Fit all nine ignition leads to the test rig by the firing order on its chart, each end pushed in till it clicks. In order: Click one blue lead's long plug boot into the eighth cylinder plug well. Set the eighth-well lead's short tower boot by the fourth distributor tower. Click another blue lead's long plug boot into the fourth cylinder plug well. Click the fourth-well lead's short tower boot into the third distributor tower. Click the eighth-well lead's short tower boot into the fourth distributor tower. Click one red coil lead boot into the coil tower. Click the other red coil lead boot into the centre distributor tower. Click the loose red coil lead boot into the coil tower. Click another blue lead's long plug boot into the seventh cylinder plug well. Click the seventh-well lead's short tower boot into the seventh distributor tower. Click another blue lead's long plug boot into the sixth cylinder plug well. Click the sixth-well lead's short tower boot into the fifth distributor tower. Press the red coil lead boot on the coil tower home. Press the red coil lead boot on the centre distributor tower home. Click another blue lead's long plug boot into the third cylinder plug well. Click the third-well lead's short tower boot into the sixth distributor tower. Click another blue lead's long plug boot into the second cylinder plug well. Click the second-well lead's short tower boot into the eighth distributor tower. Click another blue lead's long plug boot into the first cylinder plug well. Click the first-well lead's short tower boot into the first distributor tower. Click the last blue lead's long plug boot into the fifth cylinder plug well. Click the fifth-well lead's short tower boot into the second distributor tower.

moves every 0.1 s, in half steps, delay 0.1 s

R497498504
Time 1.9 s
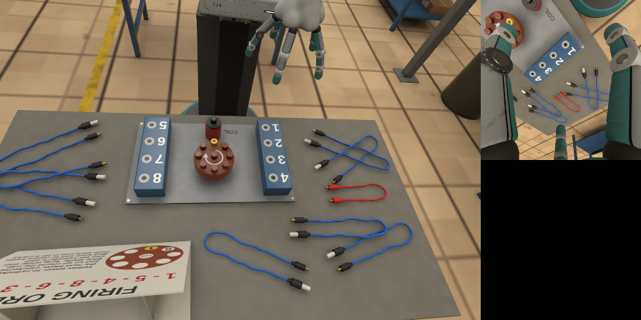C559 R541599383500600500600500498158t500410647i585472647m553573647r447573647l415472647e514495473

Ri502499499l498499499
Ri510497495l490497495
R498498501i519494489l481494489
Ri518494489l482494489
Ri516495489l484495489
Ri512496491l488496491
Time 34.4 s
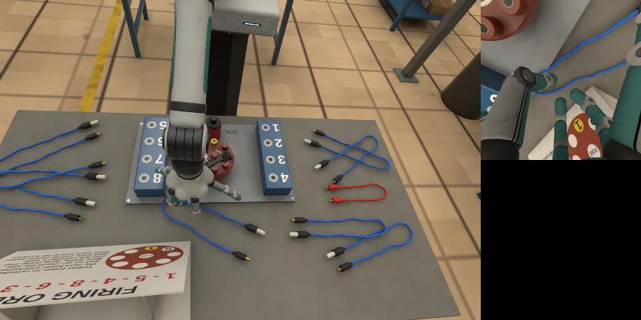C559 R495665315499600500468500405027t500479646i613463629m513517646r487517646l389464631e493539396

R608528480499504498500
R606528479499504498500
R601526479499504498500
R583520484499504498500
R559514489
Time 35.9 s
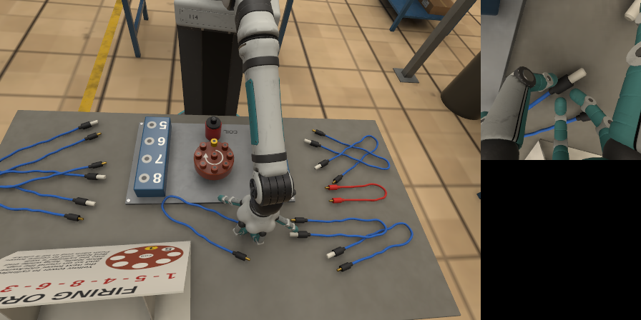C559 R531682305500600501463501407027t500479646i613463629m513517646r487517646l389464631e511564389

R498512501
hold
hold
Rt500502500m498498500r502498500l498499498
Rt500506500m496495500r504495500
Rt500509500m494493500r506493500
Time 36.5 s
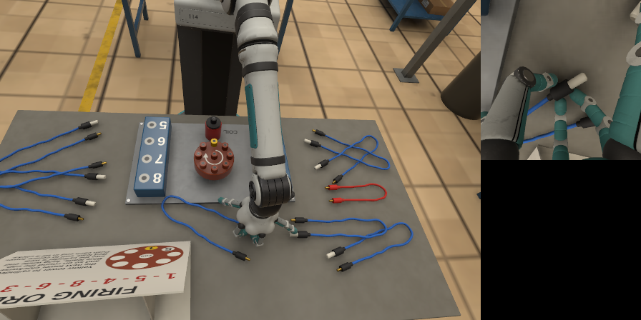C559 R531683305500600500463500407024t500480646i613463629m512516646r488517646l389464631e511565389

R499500503t500504498i499500501m498497498r502497498
Rt500513491i497501503m493490492r507490492l501501501
Rt500522483i494502505m488483485r512483485l504502504
R499494503t500524482i494502505m488482485r513482485l507502506
R499484503t500524483i494502505m489482487r512483487l507502505
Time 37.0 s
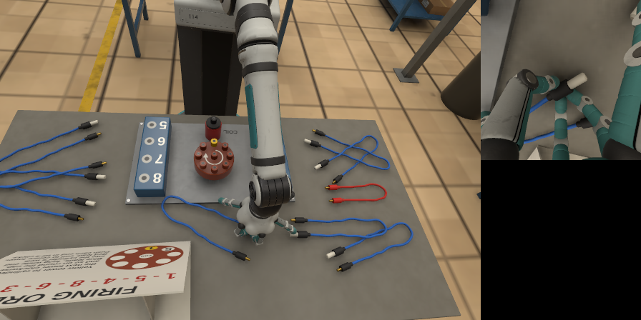C559 R531683305500600500463500407016t500484645i609464632m508513645r491513644l392465633e511565389

R498466501i494502505r511483488l506502505
R496450502i494502504r510482488l504502503
R497442504i494502504l506502504
R499442503i494502504l504501502
R499456503i494502504l504501502
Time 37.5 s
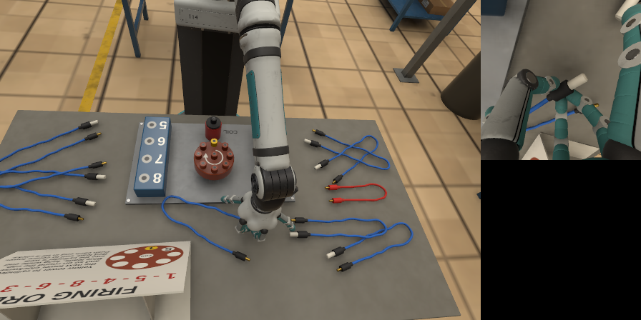C559 R531672305500600499463499407015t500484645i600467639m508513645r491513645l401468640e510556391

R498478501i493502504m490482488l504501502
Ri493502504l505502503
hold
Ri496502502m491481487r510481487l504501502
R495488504502510499500
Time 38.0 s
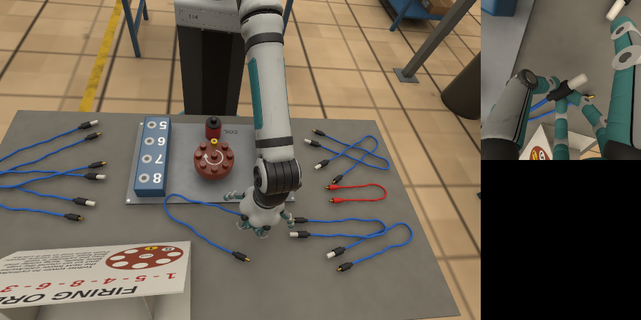C559 R531669305500600500463500407015t500484645i591470644m508513645r491513645l407470644e510555391

R488472508505526497500
R480454510509542496500r509481487l502501501
R473442513513556494500
R469438518516566492500
R463444520518568491500
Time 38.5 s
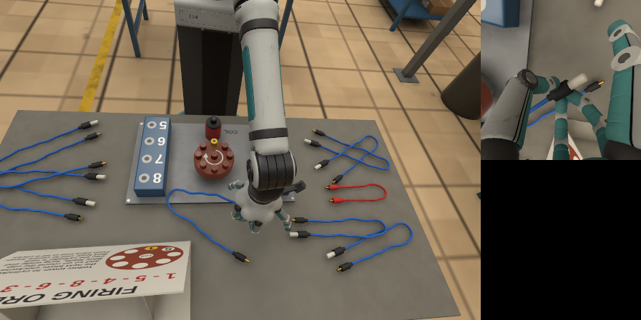C559 R527658307505600506432508427015t500484645i589471645m508513645r491513645l410471645e505548393

R458452523517568494500
R454458525520568495500
R449466527520566495500
R443476530520566495500
R439482534522568494500m492481487r508481487l501500500
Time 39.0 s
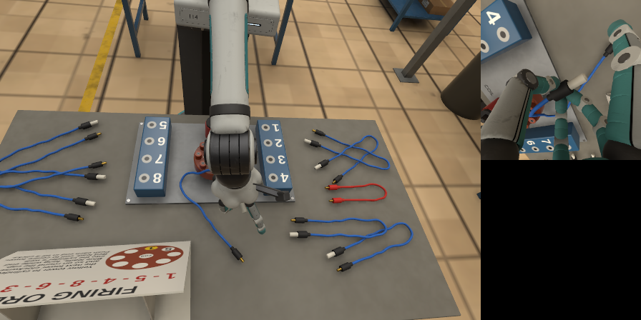C559 R515647313519597516403521486015t500484645i589471645m508513645r491513645l410471645e495540395

R435490536524568495500
R432496538524566495500
R430498539524564495500
R430498539526564494500
R431502541529564495500m493480488r507480488
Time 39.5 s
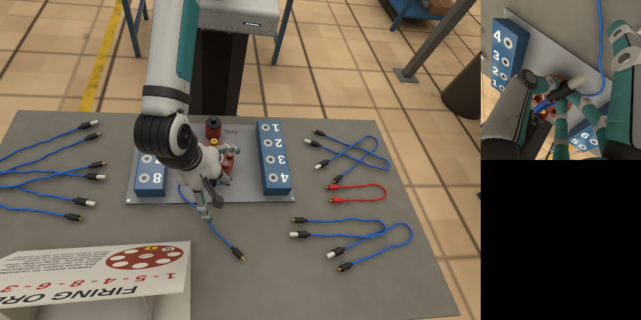C559 R498645323536591520417521551015t500484645i589471645m508513644r491513644l411471645e482535398

R433508540529564495500
R435516536529562495500
R444524532528558493500
R457532526523550493500
R471542519516536497500
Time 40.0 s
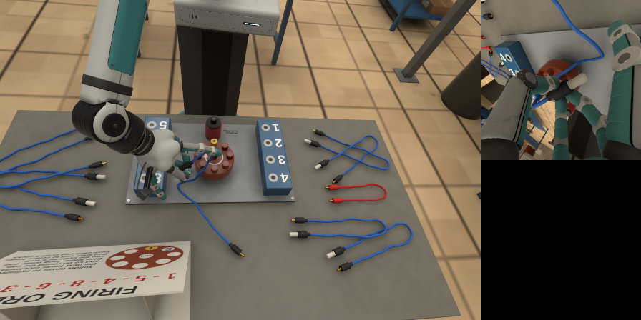C559 R481650332552584517461505592015t500484645i589471645m508512645r491513645l411471645e469536400

R482556513508516498500
R490564507502504499500
R497564504
R499546503
R499520503t500525483m494480488r506480488
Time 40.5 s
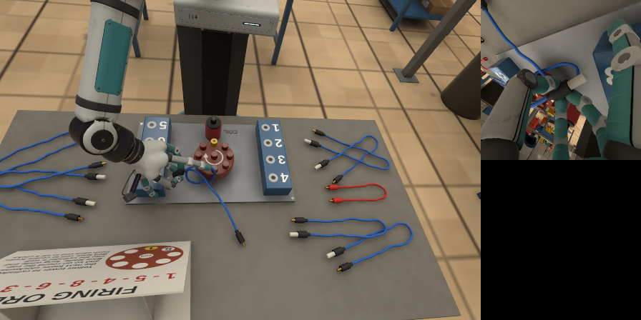C559 R478666334556582516473500596015t500484645i589471645m508512645r491513645l411471645e466546396

hold
hold
hold
hold
R495500503
R487502502m495480488
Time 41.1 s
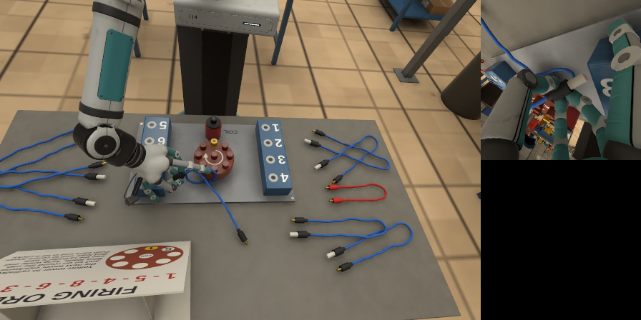C559 R478667334555582516472500596015t500483645i589471645m508512645r491512645l411471645e466546396

R485502501
R486498498
R490492498
R488490499501500502500
R486488498m497480488r506481488
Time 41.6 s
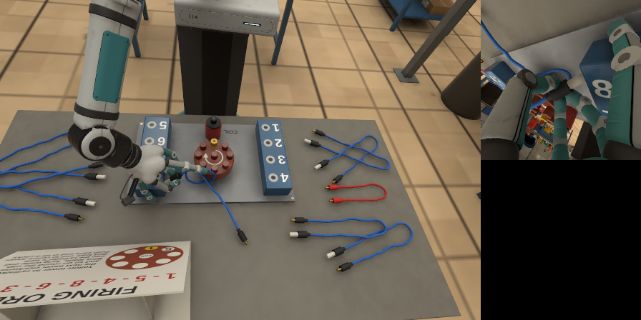C559 R475667334555582516472500596015t500483645i589471645m508512645r490512645l411471645e465548396

R485486496
R483486497
R480488496t500527481m497479488r506482490
R480488496496502506500
R483490497495502512500
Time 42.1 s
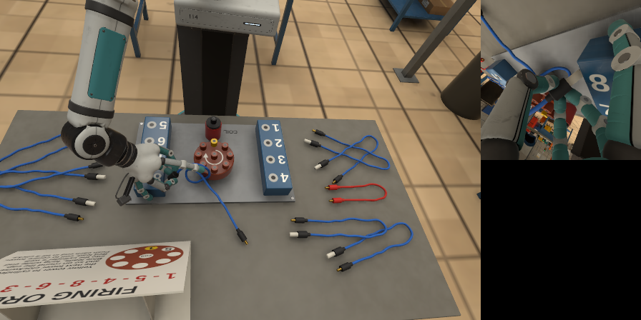C559 R473665333556581517472499596015t500482646i589471645m508512645r490511644l411471645e464547396

R488494497495500518500
R488494499495500522500
R488494499494500523500
R488494499494500523500
R493496499494500523500m497484490r509481486
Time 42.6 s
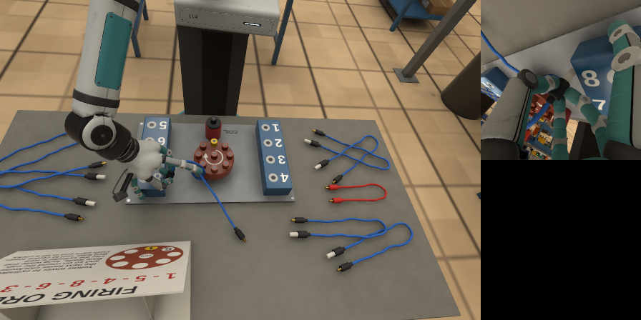C559 R470663332541590512472500596012t500486644i589471645m510505643r487512646l411471645e468539399

R497494499493500521500t499520485m493494494r516479482
Rt499513492i499500500m488498495r521479482
Rt499511494m489499496r523480482
Rt499511493r524479481
Rt499512492m490498495
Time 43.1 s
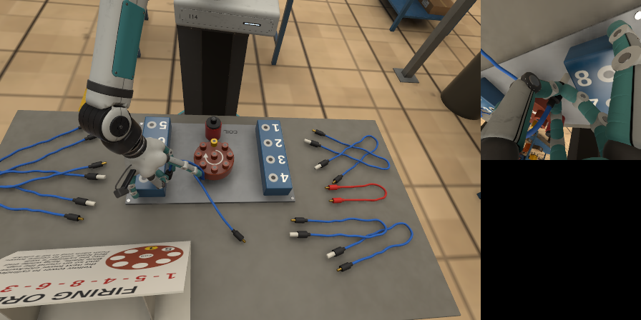C559 R469663332530595509473500596011t500491642i588471645m508499639r481513648l411471645e470536400

Rt498514491m489497494r525478480
Rt498514491m489496494r526478479
R499496503t498514490m488496493r526477478
R501484502500502500500t497516489m487495492r527476476
R501472502500504496500t497516489
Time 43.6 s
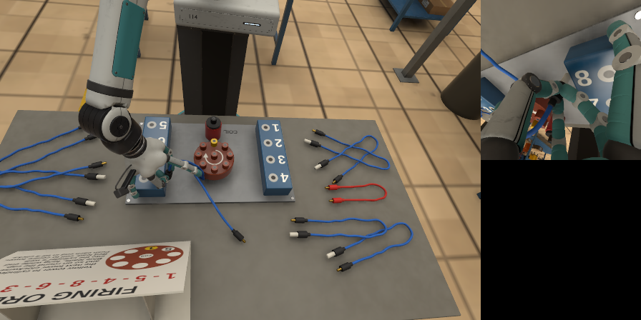C559 R469662332530595509473500596010t500491643i588471645m508499639r485515648l411471645e471535401

R488464503499510489500t497516489
R469466504501514484500t497516489m486497493r522473476
R451480504501514484500t497516489m486498494r520472476
R439494503501514484500t498514491m486501496r518472478
R436500505502516481500t498515490m485501495r518471477
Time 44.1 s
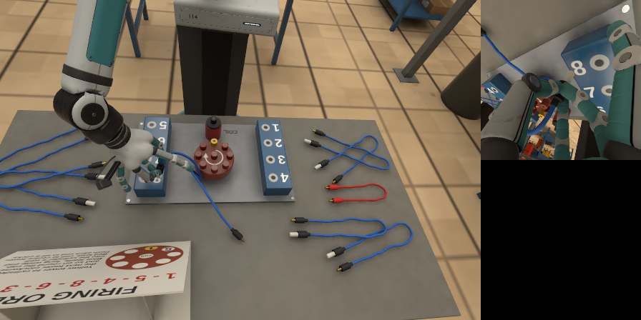C559 R464656332540592506482502598011t500490643i588471645m509497639r491518647l411471645e465534403

R437502504500516482500t498516489m484500494r519470476
R457510503501510488500t498517489r519470475
R478514504499504494500t498517489
R493510504499502498500t498511493m486505497r517473479l501500500
Rt498508495m487506499r516474481
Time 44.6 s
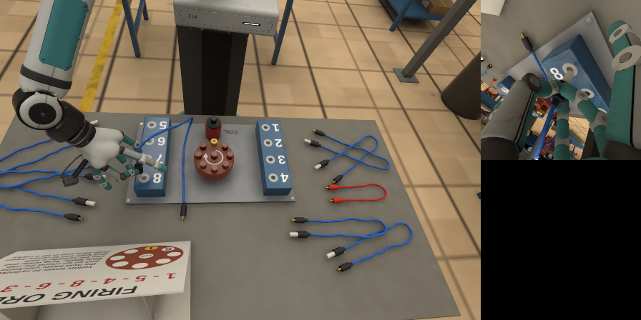C559 R450658333552586501493503600011t500490644i588471645m509496639r491518647l411471645e455541403

Rt498508495m486507498r516474480
R501498502t498509495r516473480l499500500
Rt498509495
Rt498508495r517473479
Rt499508495m485508499
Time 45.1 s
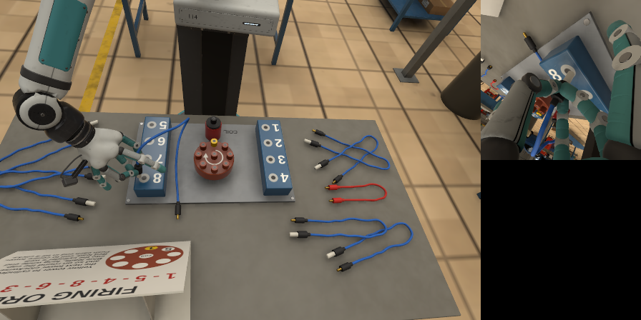C559 R450658333552586501493503600011t500489644i588471645m509497639r491518647l411471645e455541403

R503498501t499509495
Rt499508495r517473478
hold
Rt499508495m484509498r517472478
hold
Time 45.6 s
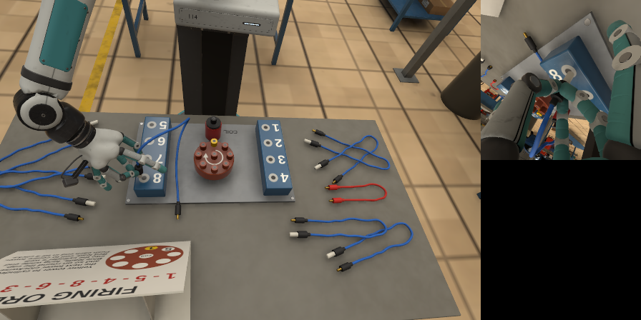C559 R451658332552586501493502600011t500489644i588471645m509496639r490517647l411471645e455541403

hold
hold
Rt499508496m483510499r519472477
hold
hold
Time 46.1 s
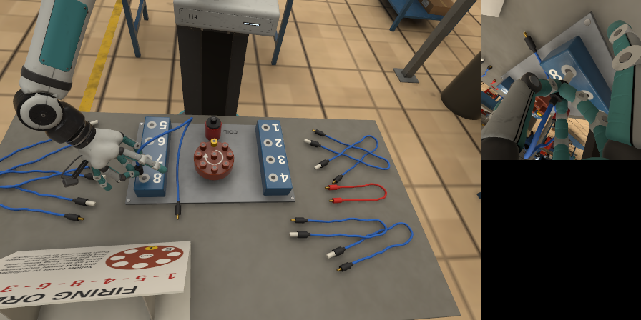C559 R451658332552586501493503600010t500488645i588471645m508497639r490516647l411471645e455541403

Rt499509495m485510499
Rt499509495
Rt499509494
Rt499509494m485511499r518472476
Rt499509495
